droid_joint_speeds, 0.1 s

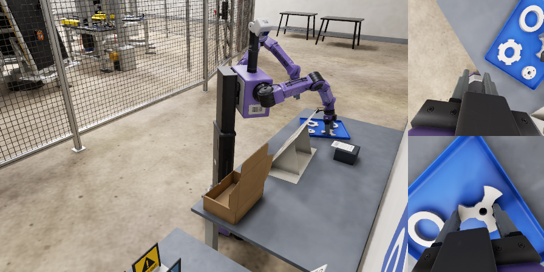R joints 109 0 31 70 -39 -59 112, 604 -111 799, 14 -16 -98, -74 -67 0, 69. L joints 148 29 34 123 -54 -55 83, 463 151 955, 26 1 -97, 3 -100 0, 30. Torso joints 713. Base. Camera -564 -1747 1733, 15 87 -47, 98 -17 0

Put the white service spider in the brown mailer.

[0.17, 0.04, 0.04, 0.11, 0.08, -0.09, 0.01, 0.37, 0.00, 0.00, 0.00, 0.01, 0.00, 0.00, 0.00, 0.69, 0.001, 0.000, 0.000, 0.00]
